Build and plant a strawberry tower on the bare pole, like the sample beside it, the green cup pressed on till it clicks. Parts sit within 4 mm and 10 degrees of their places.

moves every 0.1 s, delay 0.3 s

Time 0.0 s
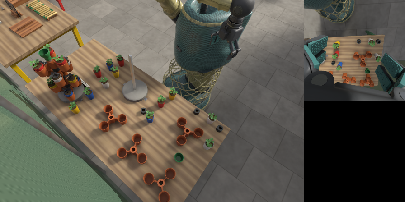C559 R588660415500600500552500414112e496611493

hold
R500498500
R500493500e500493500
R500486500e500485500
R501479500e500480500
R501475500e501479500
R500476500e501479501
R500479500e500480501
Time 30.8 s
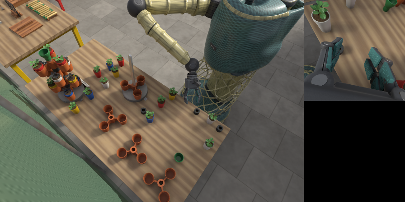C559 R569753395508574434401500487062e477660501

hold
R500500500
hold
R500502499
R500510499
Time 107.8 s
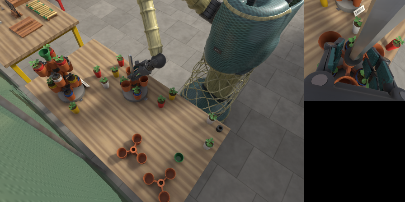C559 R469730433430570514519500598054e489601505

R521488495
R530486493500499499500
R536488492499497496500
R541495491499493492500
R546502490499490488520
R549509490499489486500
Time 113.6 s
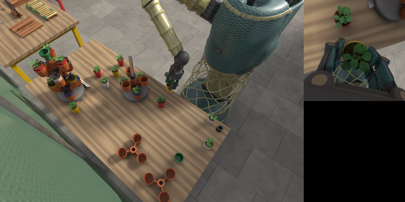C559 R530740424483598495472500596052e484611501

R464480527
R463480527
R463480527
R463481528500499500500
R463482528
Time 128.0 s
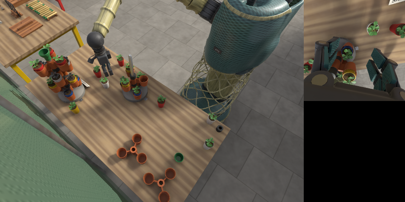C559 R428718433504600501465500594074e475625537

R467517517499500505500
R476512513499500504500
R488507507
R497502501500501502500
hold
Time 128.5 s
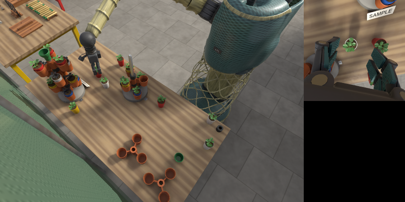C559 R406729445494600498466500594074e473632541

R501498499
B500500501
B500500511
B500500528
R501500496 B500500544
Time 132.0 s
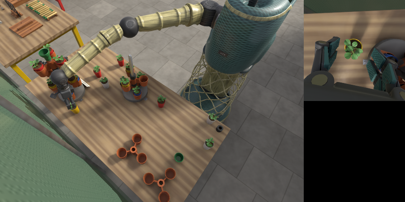C559 R367749390486599491448501585074e467668470

hold
R502510500
R503521499500501500500
R502527499
R500526499
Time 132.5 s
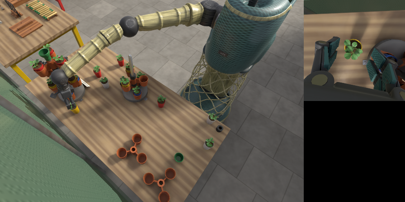C559 R367749390485598491448500585074e467667471

R500521500
R501516500
R501508500500500501500
hold
hold
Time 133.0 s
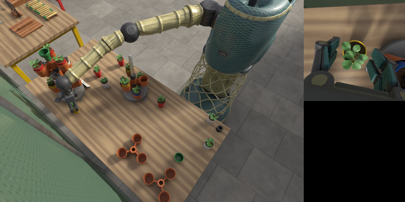C559 R367762390486599491449500586074e467676468

hold
R501500499500500500478
hold
hold
hold
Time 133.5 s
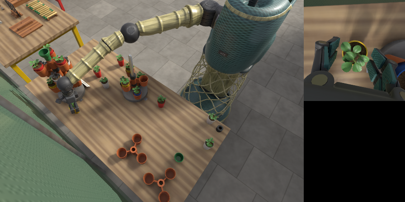C559 R367764390485598491449500586074e467677468

hold
hold
R501494500
R501486500
R500478500
R501472500
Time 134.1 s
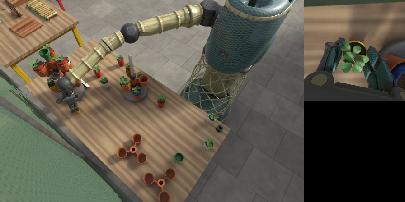C559 R368764390485598491449500586053e467677468

R501471500
R501474500
R500482500
R500492500
hold
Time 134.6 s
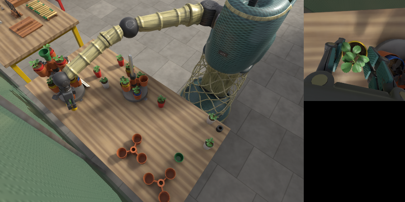C559 R368751390485598491449500586053e466669471

hold
hold
R512496497
R524493494501501500500
R536489494501502500500
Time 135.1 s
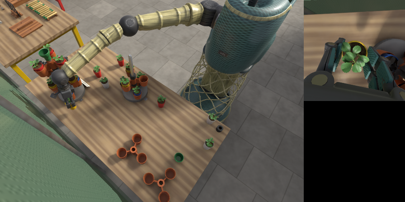C559 R367748390485598491449500586053e466667472

R545486493500502499500e498463525
R549483494500502499500
R550481496500502499500
R550480497500502499500
R549479499500502499500
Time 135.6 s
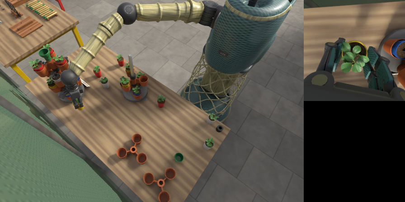C559 R385744387485599492451499587053e465654481

R548478500
R548478501500501499500
R548477502
R547477504501501499500
R547478506501502499500
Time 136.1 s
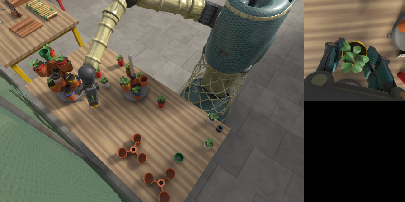C559 R411733387484598492454500589053e467636494

R548479508
R548480510500501500500
R548482513
R547484515500502499500
R547486517
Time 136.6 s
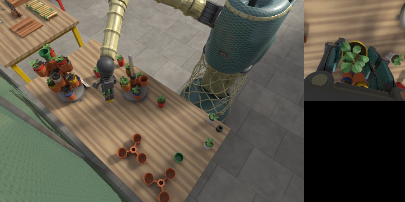C559 R438722391484598493456500590053e470622504

R547488520
R546490523501501500500
R545493525501502500500
R544495527
R542496530500501499500
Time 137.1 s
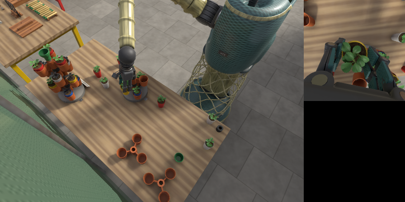C559 R463714401484598492458500591053e475613516

R539497533500502499500
R530500537501502499500
R519503539501502499500
R504506532501502499500
R493506521
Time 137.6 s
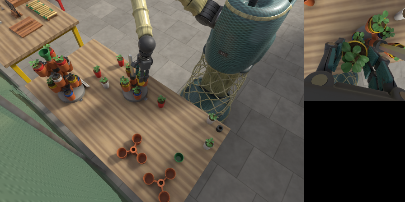C559 R486712418483598493461500592053e479608530

R493504509
hold
hold
hold
hold
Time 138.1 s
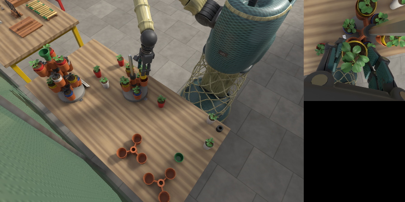C559 R487715430484599494463500593053e479613544

hold
R499500500
hold
hold
hold
R501507500
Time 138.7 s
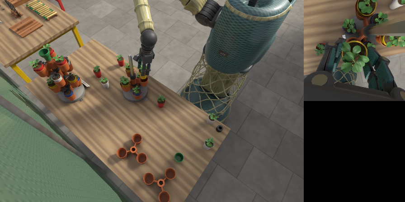C559 R487715430484599494463500593053e479613544

R501515500500501500500
R501521500
R500523500
R500524500
R501522500
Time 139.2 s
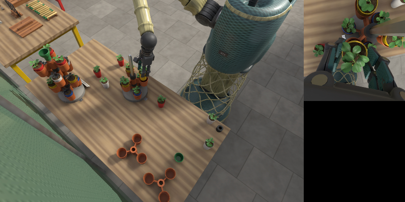C559 R487719430484599494464500593053e478614543

R501518500
R501513500
R501507500
R501501500499500500510
hold
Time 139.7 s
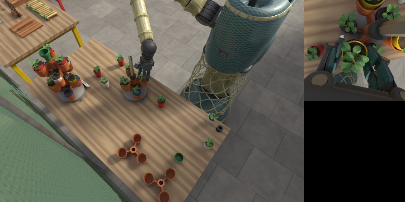C559 R487731430484599494464499593053e475616537

hold
R500500500
hold
hold
R501488500
R501476499
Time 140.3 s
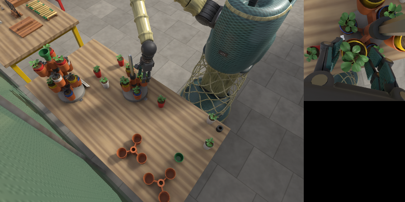C559 R487733430484599493464500593063e475617537

R503469495501499500500e506491505
R505468488501498501500
R509472475500497501500
R514478463500496501521
R517486454500495501500
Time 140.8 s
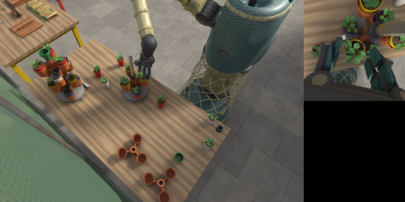C559 R488722429484599494463500593063e477615540

R517493451499495501500
R516499451499496501500
R516505451498496501500
R516509450498497502500
R515512451498497502500
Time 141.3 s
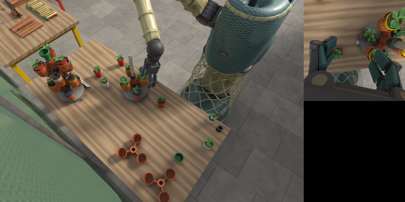C559 R494714409482598492456499590084e480604519

R515513451498497502500
R515513451498497502500
R514511451498497501500e509509451
R514511451498497501500e509511453
R514511451498497502500e512511453
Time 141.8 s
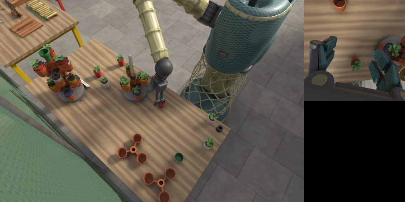C559 R504719380480597489451499587084e485601488

R514511450498496502500
R513512450498496502500
R511515452498496502500
R510517452498496502500
R510519453498495502500
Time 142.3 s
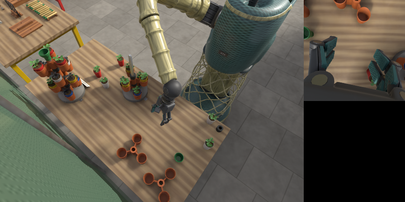C559 R512725352478597486445499584084e492607461

R510520453498495502500
R509521453498495501500
R509522453498495501500
R508523454498496502500
R508522454498496502500
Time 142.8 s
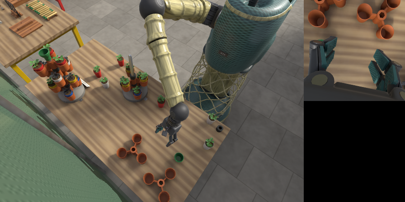C559 R519736326477596483438499579084e500618437

R508522454498495502500
R507523455497495502500
R507522458497496502500
R505517467498496501500
R503512477499497501500
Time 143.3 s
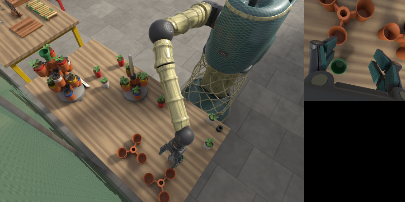C559 R525748300477595479432499573084e511636418

R500506488
hold
hold
hold
hold
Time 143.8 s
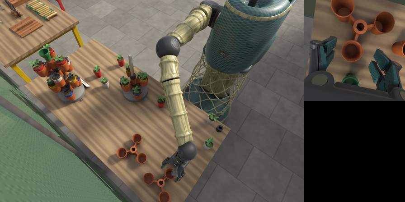C559 R527755286477594477428499570084e519649407

hold
R499509498499503500500
R499519496499505500500
R500525497
R500525499500502501500
R500520500
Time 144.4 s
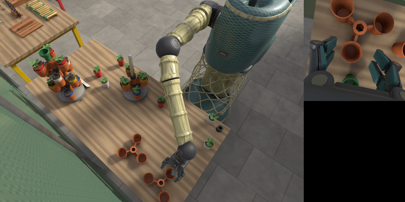C559 R527756286476594476429500571084e519650407

R501514500
R500508500
hold
hold
R500499500500500500460
